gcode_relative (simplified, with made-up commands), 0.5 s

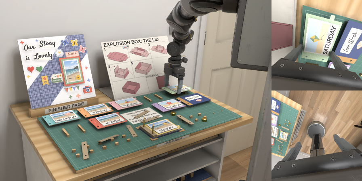R 306 -87 1318, 0 0 -100, 0 -100 0, 110. L 623 430 892, 0 0 -100, -65 -76 0, 93. Base. Camera -842 189 1448, 89 27 -37, 30 -95 3

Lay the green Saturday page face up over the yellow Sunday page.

T2 G91 G1 X-76.8 Y-2.3 Z38.3 A0.0 B0.0 C0.0 S87.7
